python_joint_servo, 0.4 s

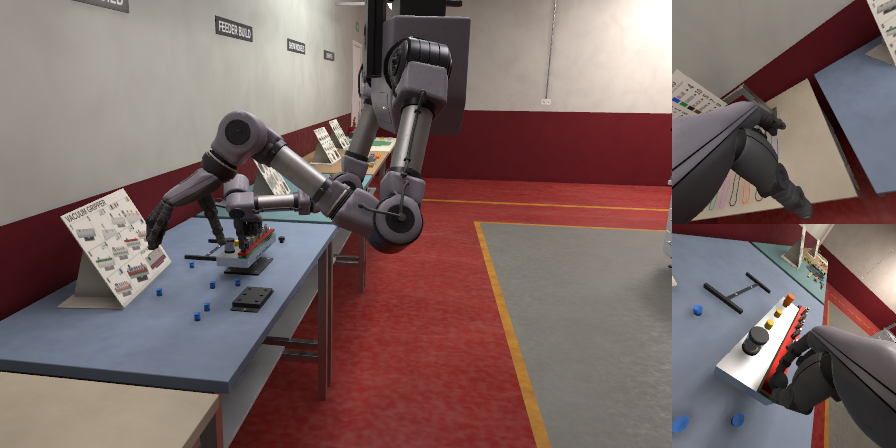R joints 13 -6 74 -41 -97 105, 449 -332 122, 2 1 -100, -25 -97 -1, 9, tips 13 30 124, 22 63 125, 5 45 63, -12 42 56, -28 40 51. L joints 10 29 120 26 -90 14, 498 376 336, 0 0 -100, -100 0 0, 96, tips 15 12 123, 26 -105 124, 5 -106 125, -16 -106 122, -40 -102 103. Torso joints 689. Base. Camera 327 1387 615, -10 -97 -24, -100 10 1
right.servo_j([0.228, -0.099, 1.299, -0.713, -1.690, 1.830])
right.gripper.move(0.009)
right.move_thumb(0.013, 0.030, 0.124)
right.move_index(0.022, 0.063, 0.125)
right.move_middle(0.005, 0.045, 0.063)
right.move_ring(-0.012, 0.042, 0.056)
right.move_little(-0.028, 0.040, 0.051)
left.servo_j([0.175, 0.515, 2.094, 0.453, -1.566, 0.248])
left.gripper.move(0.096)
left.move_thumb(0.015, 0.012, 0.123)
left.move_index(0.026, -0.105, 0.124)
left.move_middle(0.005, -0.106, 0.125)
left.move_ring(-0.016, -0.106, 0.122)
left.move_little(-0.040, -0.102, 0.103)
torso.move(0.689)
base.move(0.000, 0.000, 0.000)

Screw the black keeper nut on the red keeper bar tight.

right.servo_j([0.349, -0.078, 1.143, -0.603, -1.875, 2.155])
right.gripper.move(0.011)
right.move_thumb(0.014, 0.028, 0.124)
right.move_index(0.022, 0.066, 0.125)
right.move_little(-0.027, 0.040, 0.051)
left.servo_j([0.176, 0.515, 2.094, 0.455, -1.566, 0.249])
